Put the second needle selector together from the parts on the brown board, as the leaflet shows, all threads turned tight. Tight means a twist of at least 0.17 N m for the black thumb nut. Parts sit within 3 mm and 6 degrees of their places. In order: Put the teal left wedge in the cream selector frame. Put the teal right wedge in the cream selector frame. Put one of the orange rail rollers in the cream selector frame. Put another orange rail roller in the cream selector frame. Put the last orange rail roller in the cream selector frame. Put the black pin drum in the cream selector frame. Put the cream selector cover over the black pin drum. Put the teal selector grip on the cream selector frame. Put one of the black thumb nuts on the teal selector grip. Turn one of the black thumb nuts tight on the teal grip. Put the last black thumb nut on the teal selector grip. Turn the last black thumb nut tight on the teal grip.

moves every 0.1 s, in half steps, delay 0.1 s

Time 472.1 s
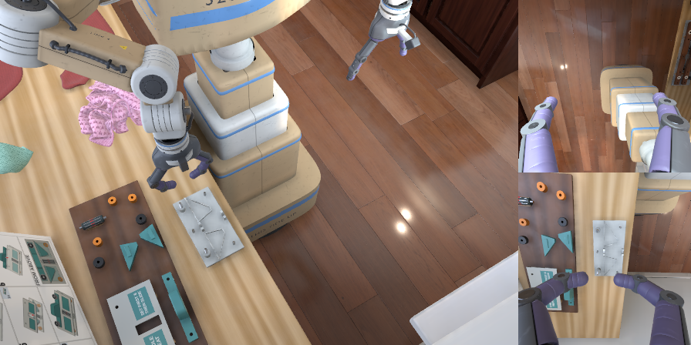C560 R459715368501600500588499548029t500473630i500518631e413623385 L567702439500600500413500450126t500575646i500426647e594613484

R442528470500502500500t500508500e462538495
R444528470t500506500
R442528470t500505500
R442528470498502502500t500504500
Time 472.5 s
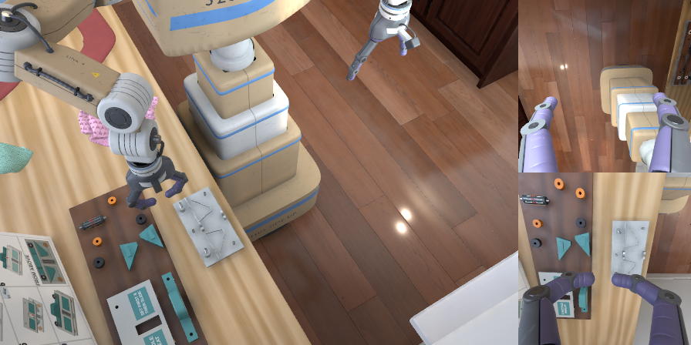C560 R445723360501600501588499547019t500481630i500516631e401631384 L567702439500600500413500450126t500575646i500426647e594613484

R443530472t500501498i500495498e472534500
R445534472t500501500i500499500
R447538472i500501500
R451542475498502500500i500502501e484536500
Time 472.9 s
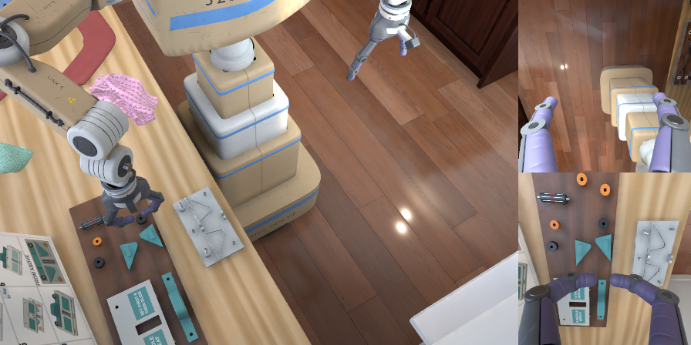C560 R434730354500600501589499546015t500483630i500514630e396636385 L567702439500600500413500450126t500575646i500426647e594613484

R457546478e488542498
R464548481e492544497
R472550486
R481546491
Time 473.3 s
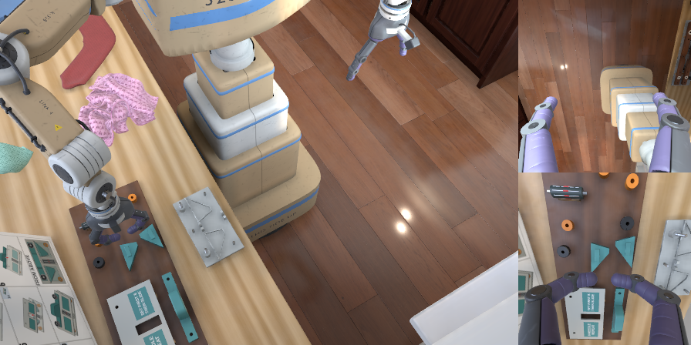C560 R425741349500600501589499546016t500483630i500516631e393645385 L567702439500600500413500450126t500575646i500426647e594613484

R488540496
R494532499498502500500
R498526502
R499518504
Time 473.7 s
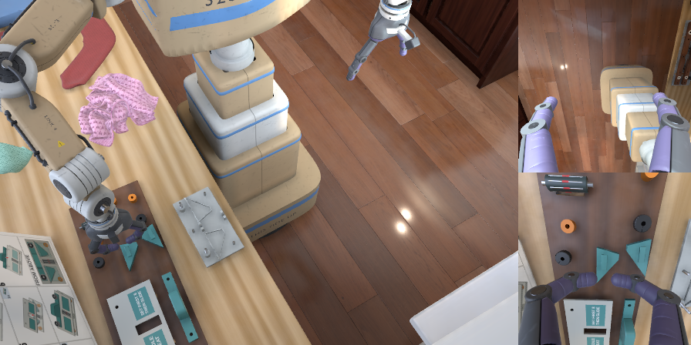C560 R422750348500600500589499545016t500483630i500516631e394650384 L567702439500600500413500450126t500575646i500426647e594613484

R502510502
R502502502500500500500
hold
hold
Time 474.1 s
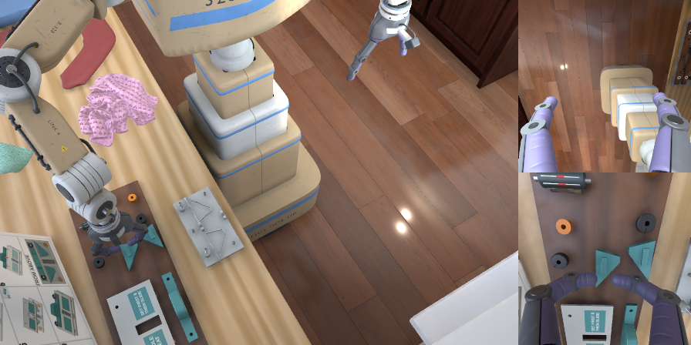C560 R422753348501600500589499545016t500483630i500516631e394652384 L567702439500600500413500450126t500575646i500426647e594613484

hold
hold
R499494504
R501492504
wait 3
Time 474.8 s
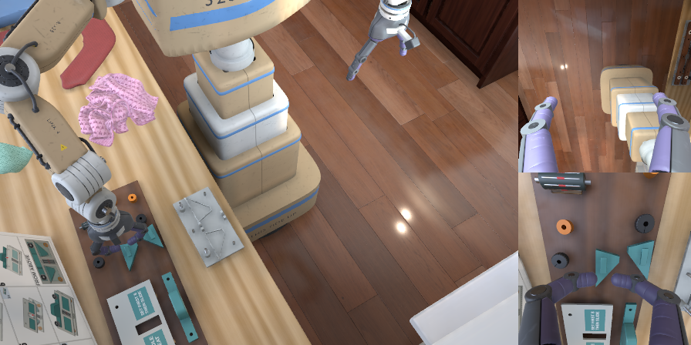C560 R422752348501600500589499545016t500483630i500516631e394651384 L567702439500600500413500450126t500575646i500426647e594613484

R499504504
R497514504
R498520502
R500524502
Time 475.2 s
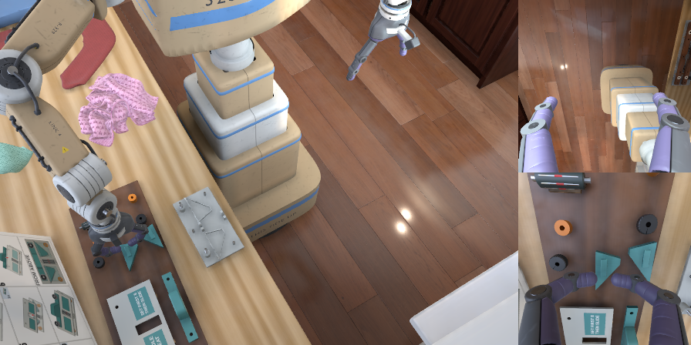C560 R422755348501600500589499545016t500483630i500516631e395653383 L567702439500600500413500450126t500575646i500426647e594613484

R500522502
R499520504
R501514504
R500510502
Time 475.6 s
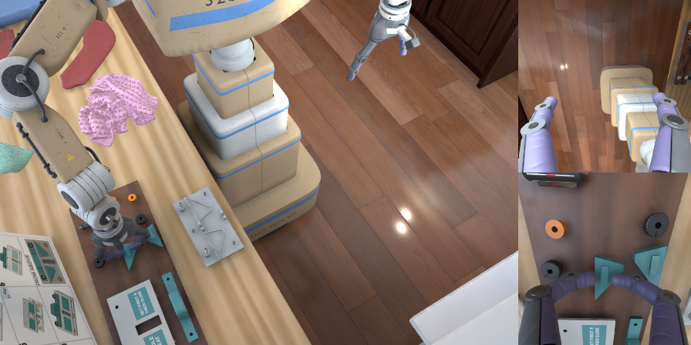C560 R422760348501600500589499545016t500483630i500516631e396656383 L567702439500600500413500450126t500575646i500426647e594613484

R500502502
hold
hold
Rt500505500i500495500
hold
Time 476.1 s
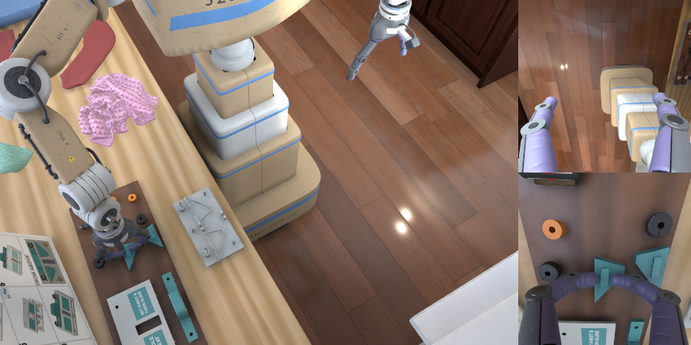C560 R422761348501600500589499545014t500484630i500515630e396656383 L567702439500600500413500450126t500575646i500426647e594613484

hold
Rt500503501i500496501
Ri500501501
Rt500499500i500499499
Rt500500498i500496497
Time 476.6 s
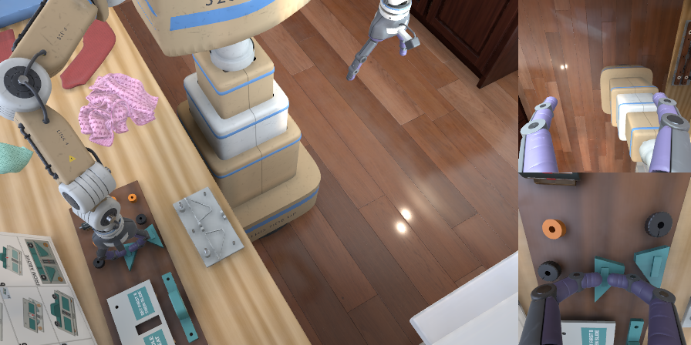C560 R422761348501600500589499545006t500489630i500511630e396656383 L567702439500600500413500450126t500575646i500426647e594613484

hold
Rt500502499i500495498
Rt500502500i500496499
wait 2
R499492504
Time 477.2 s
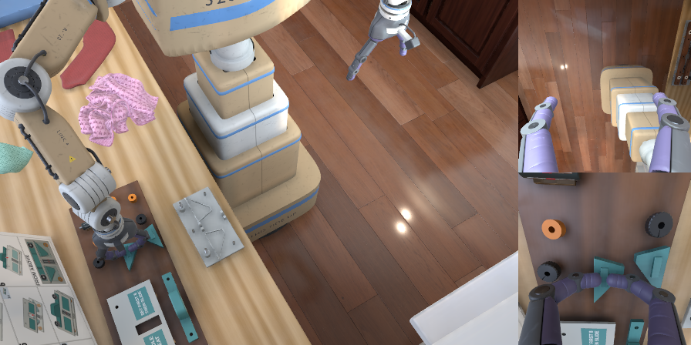C560 R422761348501600500589499545005t500488629i500510629e396656383 L567702439500600500413500450126t500575646i500426647e594613484

R499486504
R500480502
R502476502t500504498i500495498
R504474503500498500500
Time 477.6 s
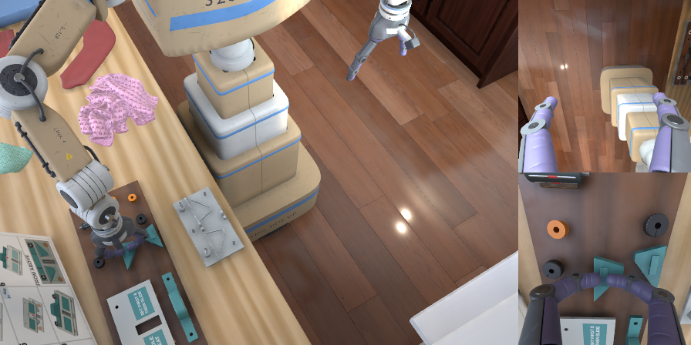C560 R422758348501600500589499545005t500488629i500510630e395655383 L567702439500600500413500450126t500575646i500426647e594613484

R510470503
R525462508i500494497
R545458510500498502500
R571464514
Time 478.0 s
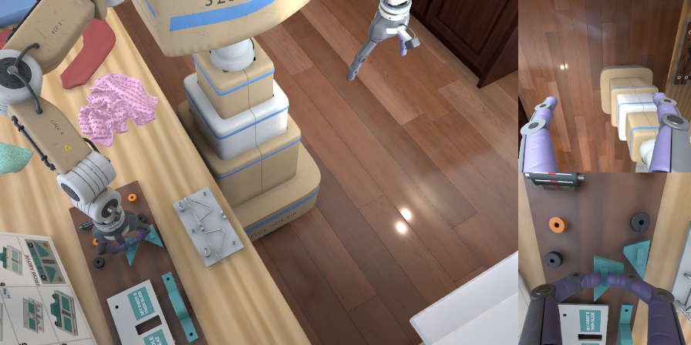C560 R426752348501600500589500546005t500489629i500510630e395652383 L567702439500600500413500450126t500575646i500426647e594613484

R590470519500498500500e559482482
R602474520502496500500
R606476521
R604480522500498500500
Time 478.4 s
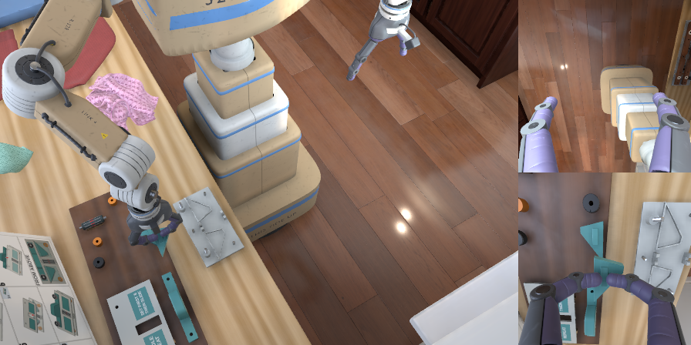C560 R448746352500600500588500548005t500489629i500510630e410648379 L567702439500600500413500450126t500575646i500426647e594613483

R606484523500496498500
R592508519
R576532517500498500500
R549546511
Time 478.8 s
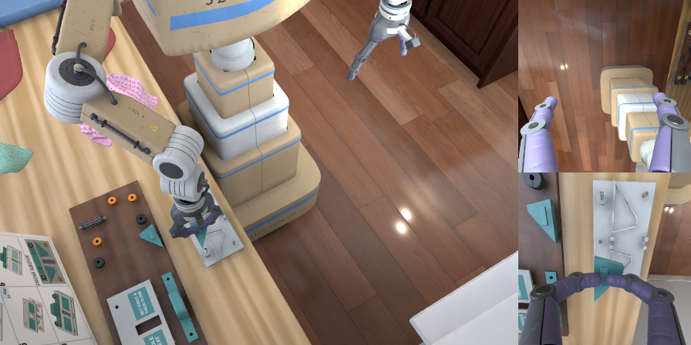C560 R467746356500600501587500549005t500489629i500510630e423649378 L567702439500600500413500450126t500575646i500426647e594613484

R522550505498498498500
R508540503498498498500
R500524502
R497510504
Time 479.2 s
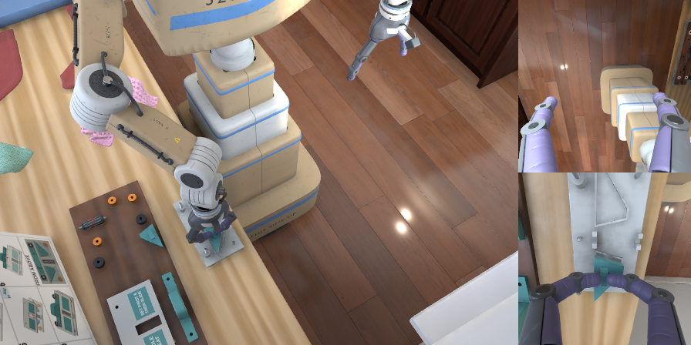C560 R472757356500600500586500550005t500489629i500510630e432657379 L567702439500600500413500450126t500575646i500426647e594613484

hold
hold
R500496502
R500498500
R502504500500500498500
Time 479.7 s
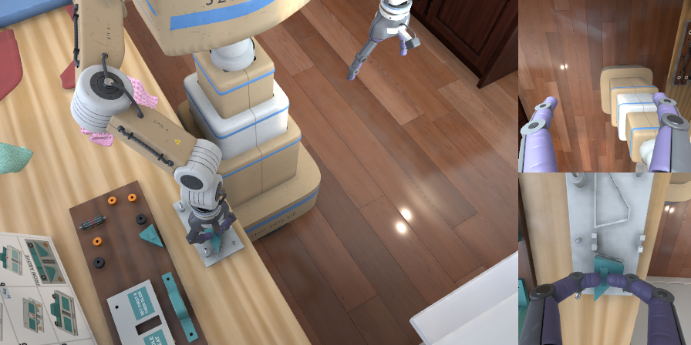C560 R472757357500600500586500551005t500489629i500510630e432658379 L567702439500600500413500450126t500575646i500426647e594613484

R502508500501500496500
R502506500
R500504502500500498500
R500504502
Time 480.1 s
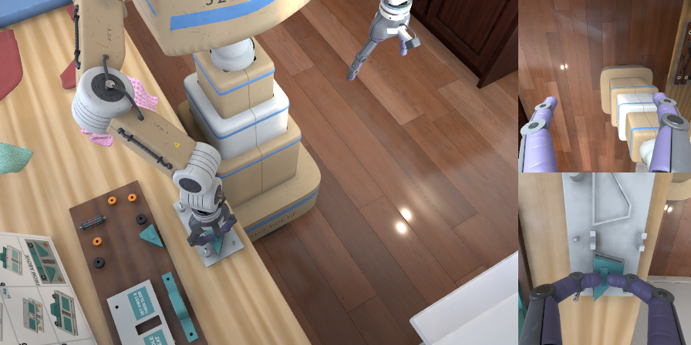C560 R473759356502600501586498550005t500489629i500510630e432659379 L567702439500600500413500450126t500575646i500426647e594613484

R500502502
R500502502
R498504502
hold
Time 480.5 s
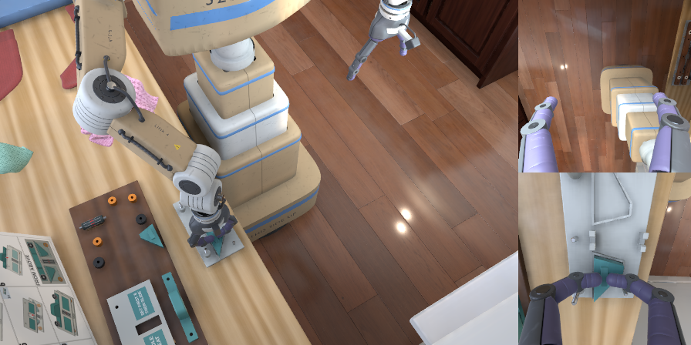C560 R473761356503600501586497551005t500489629i500510630e432660379 L567702439500600500413500450126t500575646i500426647e594613484

hold
R499498504
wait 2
Rt500503499i500495498
Rt500501499i500498499
Rt500499500i500501500
Rt500497500i500503500
Rt500495500i500505500
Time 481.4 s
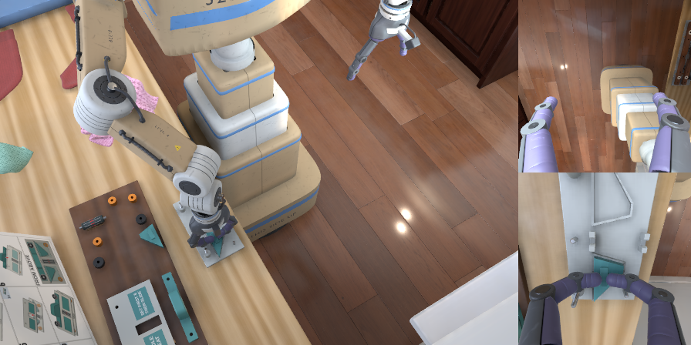C560 R473761356503600501586497551005t500488629i500510630e432660379 L567702439500600500413500450126t500575646i500426647e594613484

Rt500497500i500505500
hold
hold
hold
hold
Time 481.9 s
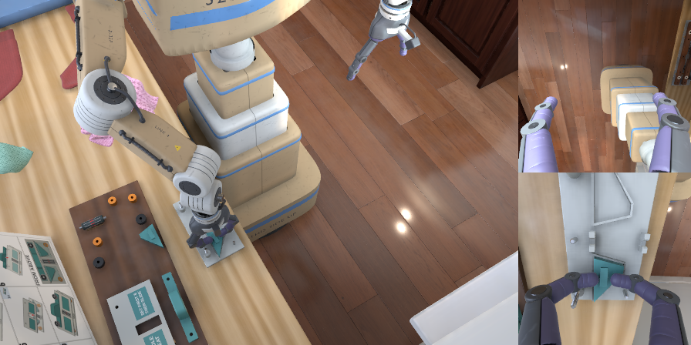C560 R473761356503600501586497551014t500484629i500515630e432660380 L567702439500600500413500450126t500575646i500426647e594613484

R498488502t500499500i500501500
R498476502
R495458503
R485446504500500502500e489460494
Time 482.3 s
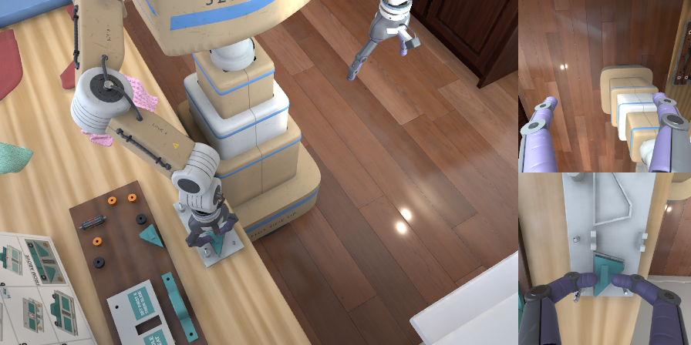C560 R472756356503600501586497551016t500484629i500516630e430658379 L567702439500600500413500450126t500575646i500426647e594613484

R457446504499500504500t500500501
R428454506
R406470509500502502500
R394484509
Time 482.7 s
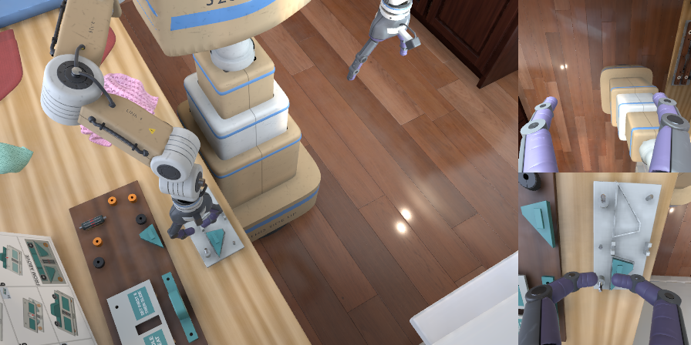C560 R458747357501600499587500550016t500484630i500516630e416650378 L567702439500600500413500450126t500575646i500426647e594613484

R394492507
R402496507
R422508507
R445518506
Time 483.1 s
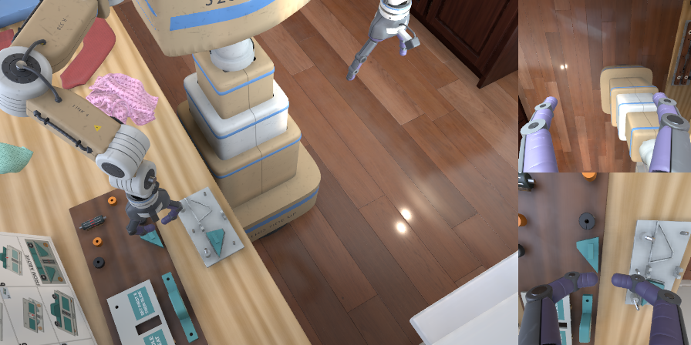C560 R438748358501600500587499550016t500484630i500516630e398649382 L567702439500600500413500450126t500575646i500426647e594613484

R471520504
R490518503
R500510502
hold
